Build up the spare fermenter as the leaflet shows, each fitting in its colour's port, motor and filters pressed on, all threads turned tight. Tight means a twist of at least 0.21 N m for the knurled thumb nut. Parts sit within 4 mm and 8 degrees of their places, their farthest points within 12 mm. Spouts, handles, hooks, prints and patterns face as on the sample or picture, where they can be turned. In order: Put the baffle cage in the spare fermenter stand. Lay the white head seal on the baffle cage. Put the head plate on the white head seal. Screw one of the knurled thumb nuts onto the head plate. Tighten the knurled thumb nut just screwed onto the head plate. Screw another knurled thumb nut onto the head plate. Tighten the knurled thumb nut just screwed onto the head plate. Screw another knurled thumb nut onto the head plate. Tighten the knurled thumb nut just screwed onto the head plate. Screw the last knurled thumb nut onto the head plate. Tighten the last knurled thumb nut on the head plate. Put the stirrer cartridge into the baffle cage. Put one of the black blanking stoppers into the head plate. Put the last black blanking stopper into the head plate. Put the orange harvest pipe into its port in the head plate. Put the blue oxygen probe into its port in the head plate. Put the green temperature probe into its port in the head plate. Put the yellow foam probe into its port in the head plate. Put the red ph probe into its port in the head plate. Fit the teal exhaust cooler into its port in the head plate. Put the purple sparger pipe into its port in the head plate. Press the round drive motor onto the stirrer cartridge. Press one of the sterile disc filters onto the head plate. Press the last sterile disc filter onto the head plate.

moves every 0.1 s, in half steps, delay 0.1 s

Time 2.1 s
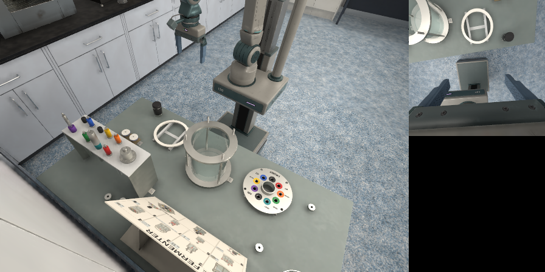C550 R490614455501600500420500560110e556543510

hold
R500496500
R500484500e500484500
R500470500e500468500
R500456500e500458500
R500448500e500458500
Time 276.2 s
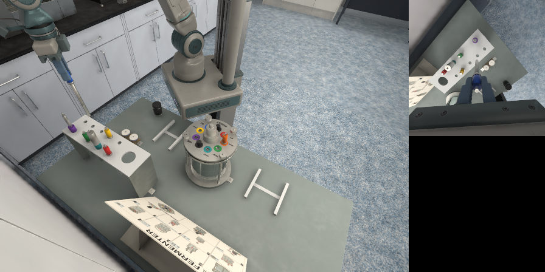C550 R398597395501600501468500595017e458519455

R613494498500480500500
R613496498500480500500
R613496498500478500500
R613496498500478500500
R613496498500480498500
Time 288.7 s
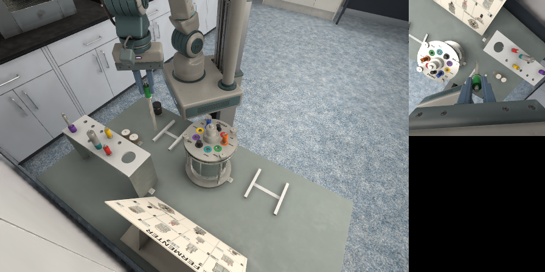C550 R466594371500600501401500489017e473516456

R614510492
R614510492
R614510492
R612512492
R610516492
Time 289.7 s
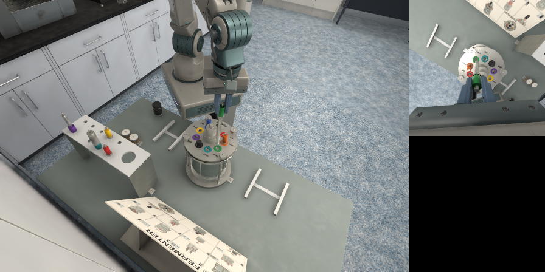C550 R516608367500600501401500490017e478520441

hold
hold
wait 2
R500500500
R500504500
R500508500
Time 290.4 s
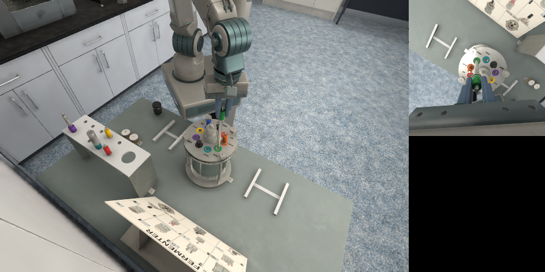C550 R517611367500600501401500490017e478521439

R500510500
R500510500500500502500
R500510500
R500508500
R500508502
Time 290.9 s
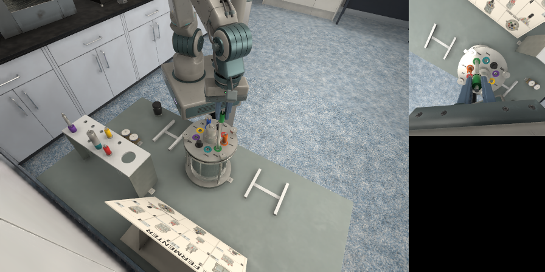C550 R517613367499600501401499490017e478521438

R500510502
R500510500
R498512500
R498510500
hold
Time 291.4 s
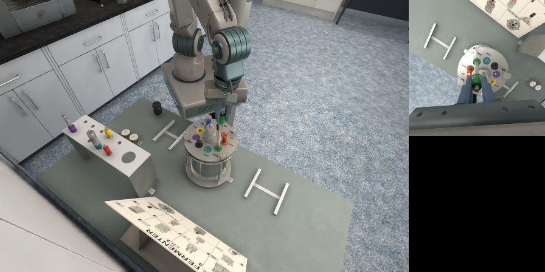C550 R517615367499600501401499490017e478522437

hold
R498528500
R498552500
R498568500
R498572500
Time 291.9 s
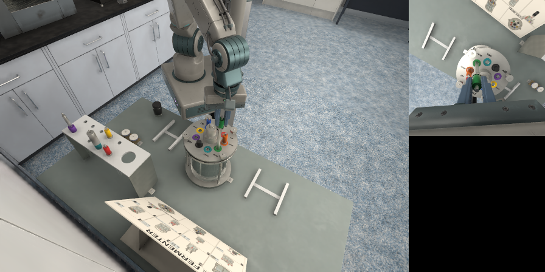C550 R517621367499600501401499490017e477523435

R498574500
R498574500
R498574500
R498572502
R498562500
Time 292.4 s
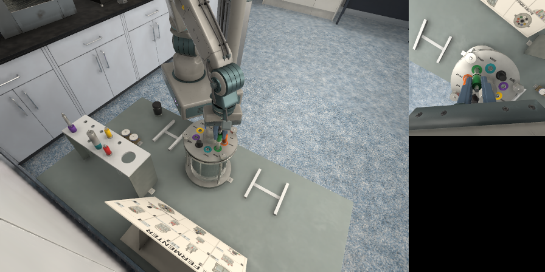C550 R517639367499600501401499489017e477528426

R498552500
R498542500
R498534500
R498520500
hold
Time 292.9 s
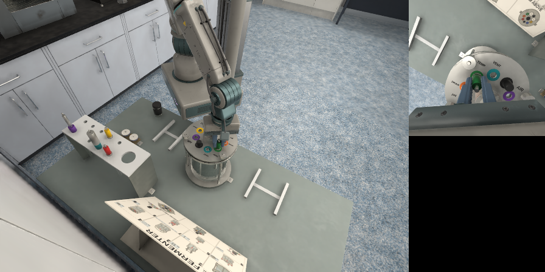C550 R517648367499600501401499490017e478532420

hold
R498508500
R498504500500500500510
R498502500500500500507
hold
hold
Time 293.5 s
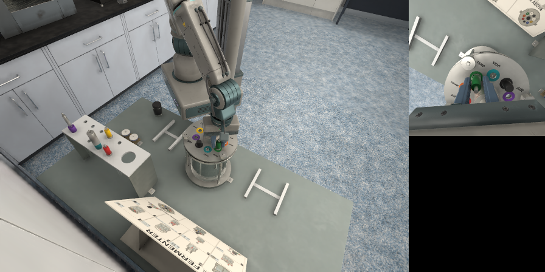C550 R516649367499600501401499490024e478532420

R502494500
R500472500
R500442500
R500412502
R496398502500500500508
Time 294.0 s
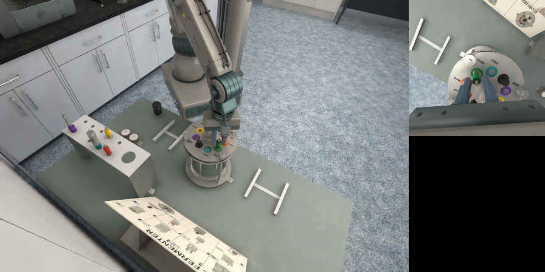C550 R517640367499600501401499490024e477530423

R477400504
R455414507
R422448512
R400480513e471484545
R386500514500498500500
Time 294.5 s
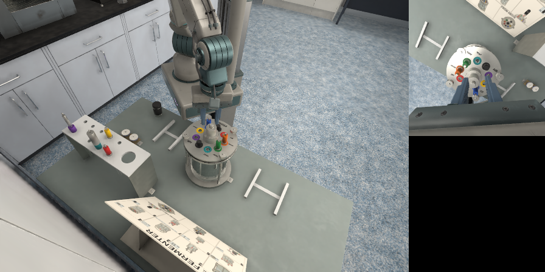C550 R505620369499600500401499490032e475521439

R386506516
R387506518
R388506516
R386508516
R386508516
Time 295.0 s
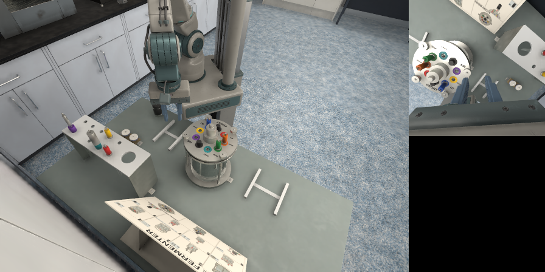C550 R476621373500600500401500489032e468519448

R388506516502498500500
R388506516
R388506514
R388508516
R388506516
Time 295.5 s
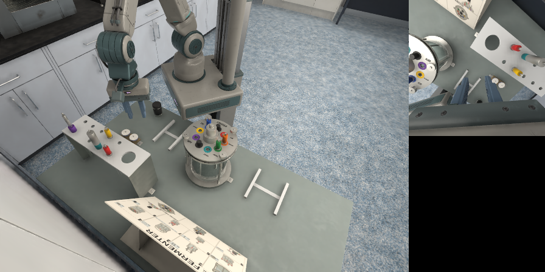C550 R447623377501600501401501488032e460520451

R388508516
R388510514500498502500
R394522515
R422552512
R455584507
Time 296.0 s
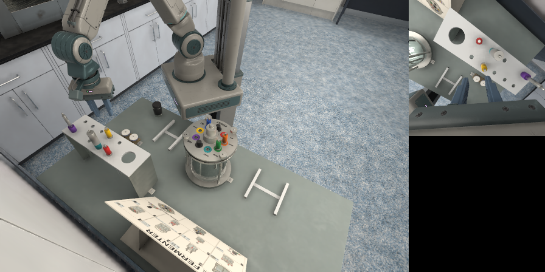C550 R418627381500600501401501487032e448524451

R484598500
R498592500
R502574500
R502554500
R500530500
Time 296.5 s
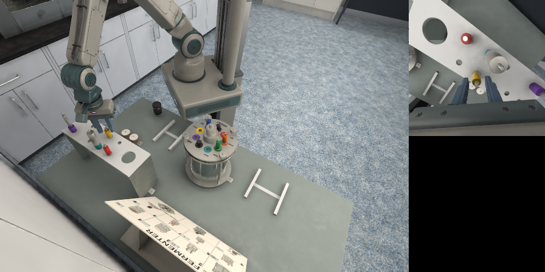C550 R415649381500600501401500487032e438533444

hold
hold
hold
R502500500500500500468
hold
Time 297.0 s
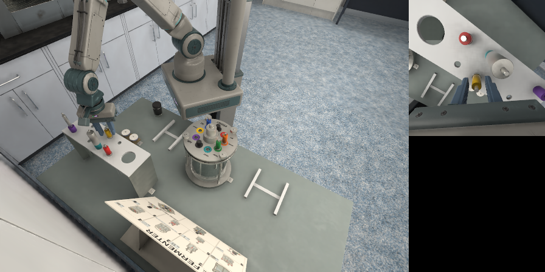C550 R415652381500600501401500487032e436534442

hold
hold
R500494500
R500472500
R498448500
R498426500e519474532
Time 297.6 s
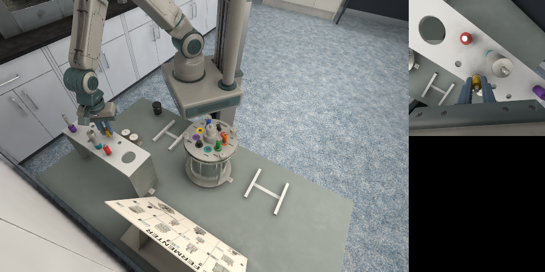C550 R415650381500600501401500487017e437533443

R502414500
R508404501
R522402502500498500500
R550420505500494500500
R580446507500492500500
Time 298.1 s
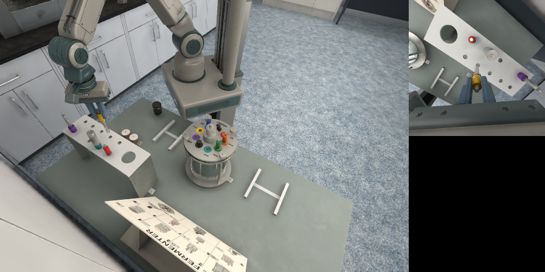C550 R417627381500600501401500486017e446525451

R600470509500490498500
R608484508500488498500
R608492510500488500500
R608492510500488500500
R610492510500488498500
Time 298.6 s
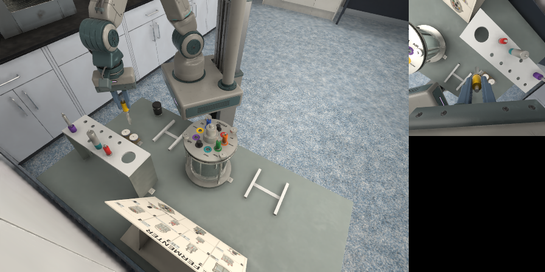C550 R441619384500600501403500477017e462518457

R608492510500488498500
R608492510500488500500
R608492510500488500500
R608492510500488500500
R608494510502488498500
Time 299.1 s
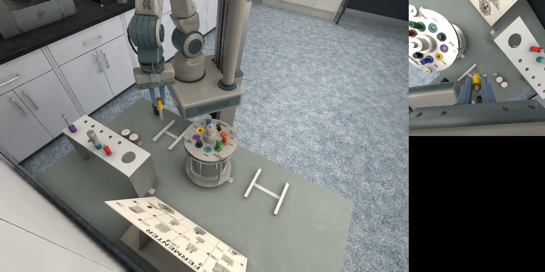C550 R469617386499600501406500467017e476514461

R608500510502490498500
R604510509500490498500
R586534507498490500500
R564558505500492500500
R536566502
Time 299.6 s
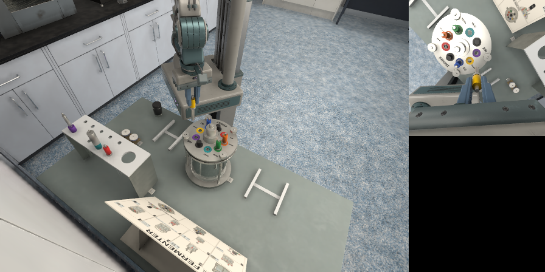C550 R496619389499600501409499458017e480514460

R514554500
R502530502
hold
R498500500
hold
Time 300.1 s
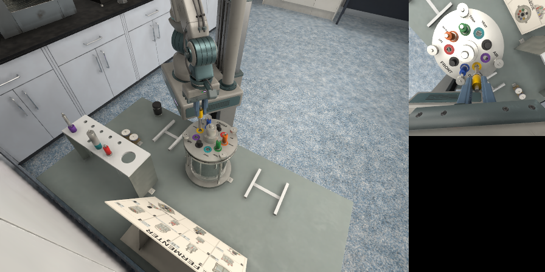C550 R500631389499600501410500456017e475517451

hold
hold
R500502500
R500506500
R500508500
R500510500
